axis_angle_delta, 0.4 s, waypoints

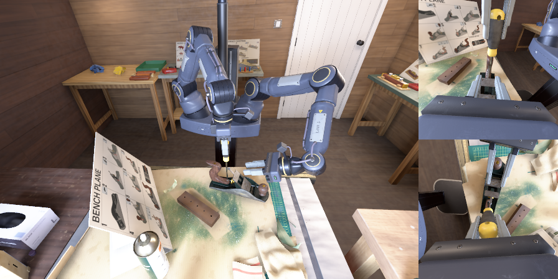R 483 106 210, 0 5 -100, 99 16 1, 31. L 498 197 136, -10 -92 -37, -99 10 0, 30. Base. Camera 1038 204 670, -77 -22 -59, -24 97 -5

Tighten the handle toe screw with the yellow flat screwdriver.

right position: 0.0 0.0 0.0; rotation: -0.01 -0.05 1.00 52.9; gripper: 0.0
left position: 0.0 0.0 0.0; rotation: -0.04 0.69 0.72 0.2
base: 0.0 0.0 0.0
